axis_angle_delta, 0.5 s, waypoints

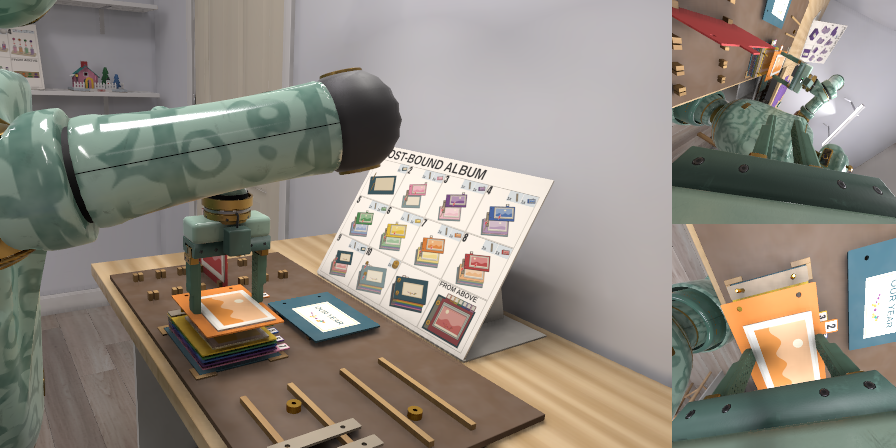R 400 -27 85, 0 0 -100, 100 0 0, 83. L 423 320 220, -20 -95 -25, 19 -28 94, 22. Camera 111 -741 401, 53 81 -25, 84 -54 5

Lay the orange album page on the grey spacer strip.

right position: 0.0 -0.5 0.2; rotation: -0.55 -0.60 0.58 0.8; gripper: 7.3
left position: 0.0 0.0 0.0
